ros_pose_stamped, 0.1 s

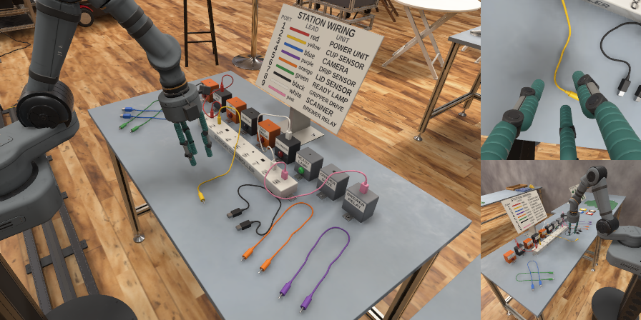R 515 -48 112, 16 -12 -98, 84 -51 20, 45. Base. Camera 178 -742 694, 45 64 -62, 82 -57 0
pose: {position: {x: 0.5146, y: -0.0483, z: 0.1122}, orientation: {x: 0.867, y: 0.488, z: 0.038, w: 0.093}}
gripper: {position: 0.0454}
base: {forward: 0.0000, left: 0.0000, turn_left: 0.000}

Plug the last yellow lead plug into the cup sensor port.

pose: {position: {x: 0.4914, y: -0.0697, z: 0.1071}, orientation: {x: 0.937, y: 0.342, z: -0.001, w: 0.068}}
